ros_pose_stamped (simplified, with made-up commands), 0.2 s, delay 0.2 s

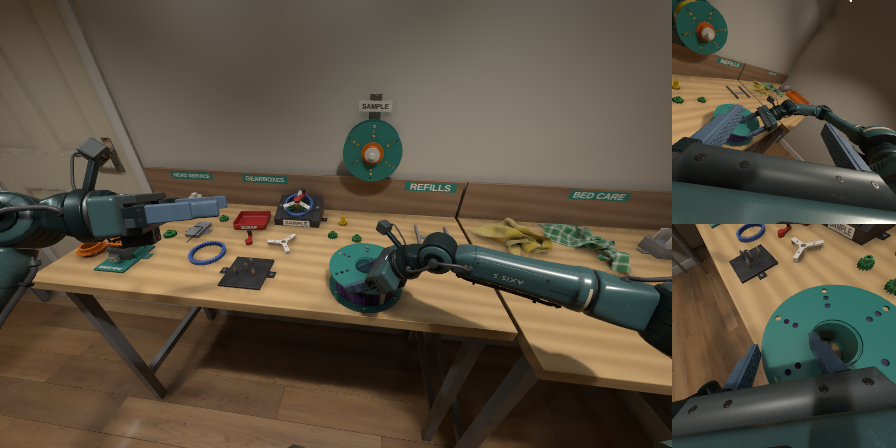R 533 -124 897, 45 60 -66, 80 -60 0, 67. L 458 119 1151, 20 -98 -7, -90 -21 37, 110. Base. Camera 118 -13 1320, 84 -12 -54, -14 -99 0
right_pose: {position: {x: 0.5325, y: -0.1240, z: 0.8970}, orientation: {x: -0.816, y: -0.406, z: -0.368, w: 0.183}}
right_gripper: {position: 0.0674}
left_pose: {position: {x: 0.4576, y: 0.1188, z: 1.1515}, orientation: {x: 0.643, y: -0.348, z: 0.435, w: 0.525}}
left_gripper: {position: 0.1100}
base: {forward: 0.0000, left: 0.0000, turn_left: 0.000}

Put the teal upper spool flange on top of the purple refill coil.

right_pose: {position: {x: 0.5292, y: -0.1218, z: 0.8971}, orientation: {x: -0.816, y: -0.406, z: -0.368, w: 0.183}}
left_pose: {position: {x: 0.4575, y: 0.1188, z: 1.1515}, orientation: {x: 0.643, y: -0.348, z: 0.435, w: 0.525}}
